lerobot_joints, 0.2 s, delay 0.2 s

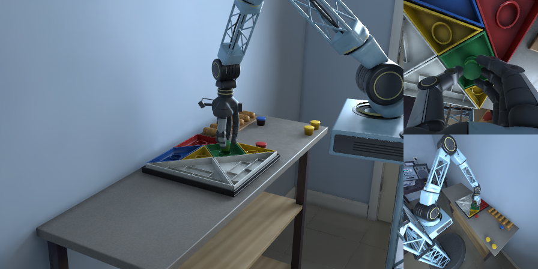R joints -22 40 -32 122 43 30 42, 598 -47 76, -1 0 -100, 9 -100 0, 37, tips 0 -28 176, 30 20 176, 0 32 179, -30 20 176. Torso joints 595. Camera -6 1749 805, 34 -87 -35, -93 -36 0
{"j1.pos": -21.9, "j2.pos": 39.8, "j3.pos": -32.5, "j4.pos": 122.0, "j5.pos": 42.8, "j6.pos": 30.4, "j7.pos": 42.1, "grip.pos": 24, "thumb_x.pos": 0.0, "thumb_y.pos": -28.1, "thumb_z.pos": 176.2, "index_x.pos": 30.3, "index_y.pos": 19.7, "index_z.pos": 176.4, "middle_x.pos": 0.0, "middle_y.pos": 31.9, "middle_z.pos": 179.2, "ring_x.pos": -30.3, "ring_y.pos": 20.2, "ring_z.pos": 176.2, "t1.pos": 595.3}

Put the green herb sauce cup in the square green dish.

{"j1.pos": -20.6, "j2.pos": 41.5, "j3.pos": -30.5, "j4.pos": 122.0, "j5.pos": 44.5, "j6.pos": 28.1, "j7.pos": 40.9, "grip.pos": 14, "thumb_x.pos": 0.0, "thumb_y.pos": -19.4, "thumb_z.pos": 173.8, "index_x.pos": 30.3, "index_y.pos": 19.8, "index_z.pos": 176.3, "middle_x.pos": 0.0, "middle_y.pos": 15.5, "middle_z.pos": 175.2, "ring_x.pos": -30.3, "ring_y.pos": 19.8, "ring_z.pos": 175.9, "t1.pos": 595.4}
